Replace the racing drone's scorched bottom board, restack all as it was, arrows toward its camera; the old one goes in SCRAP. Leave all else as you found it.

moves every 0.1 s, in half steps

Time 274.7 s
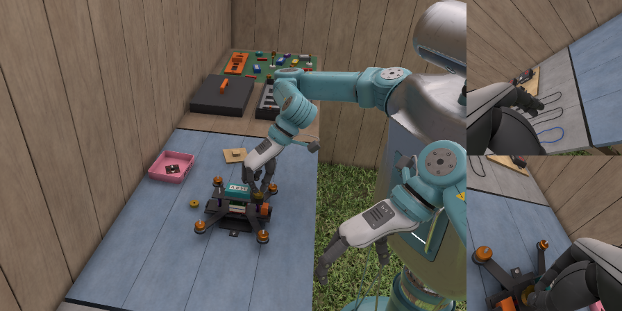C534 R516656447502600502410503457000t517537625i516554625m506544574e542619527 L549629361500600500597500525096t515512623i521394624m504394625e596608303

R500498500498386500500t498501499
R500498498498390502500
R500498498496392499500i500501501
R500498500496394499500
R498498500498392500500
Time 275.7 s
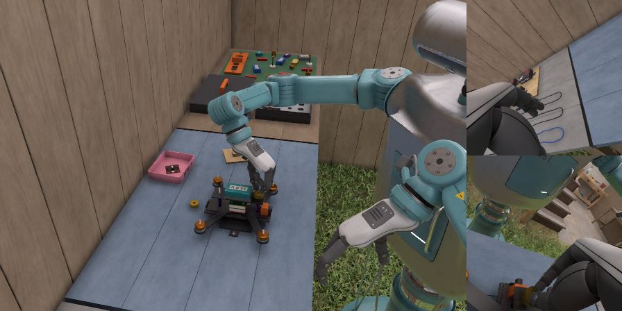C534 R516655447499600501580501440000t516538624i516556626m506544574e536619516 L549629361500600500597500525096t515512623i521394624m504394625e596608303

R502508500500432500500
R500518502502486500500
R498514502502550502500
R498514502504598503500
R496514501502620500500
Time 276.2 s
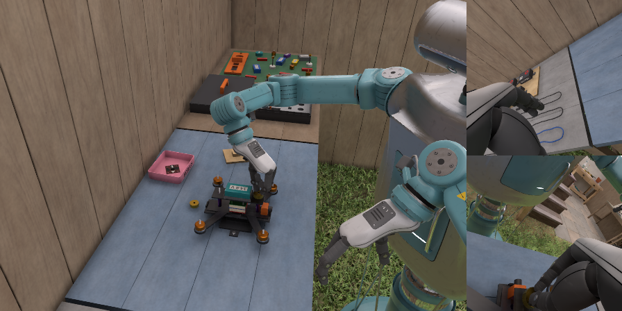C534 R517656446499600501562502421000t515537624i517555626m506544574e537619517 L550629361500600500597500525096t515512623i521394624m504394625e596608303

R495514503502622500500
R495514503500618500500i499502500
R495514505500614502500
R495514505500610500500
R497514504500606500500
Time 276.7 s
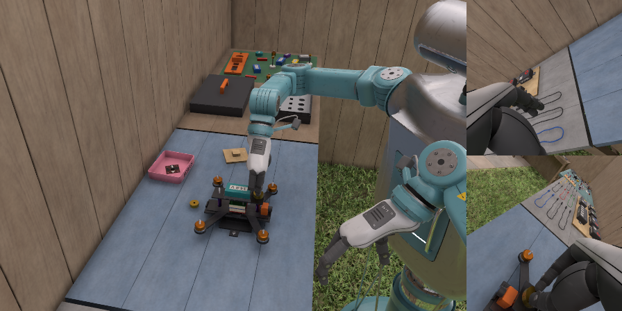C534 R516656446501600501465502407000t515537624i516556625m506544574e548618534 L550629361500600500597500525096t515512623i521394624m504394625e596608303

R499514504502606500500e505530497
R499514506502612500500e488544472
R499514506500618500500
R499514506500622500500e456528427
R499508504500600500500t499501500
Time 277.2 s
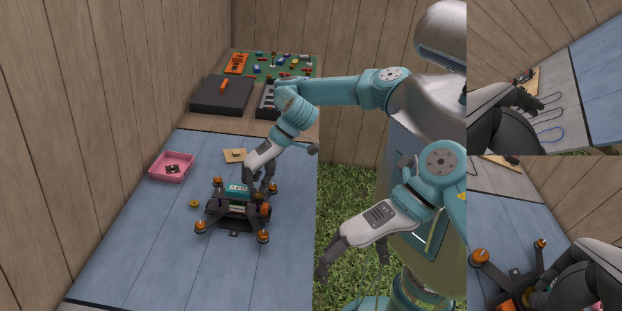C534 R515656447501600500402501481000t516537624i516556625m506544574e543625525 L549629361500600500597500525096t515512623i521394624m504394625e596608303

R501500504500554500500
R502494502500496500500
R502496502500436500500
R500498500500396500500
R502498498500382500500i500499500
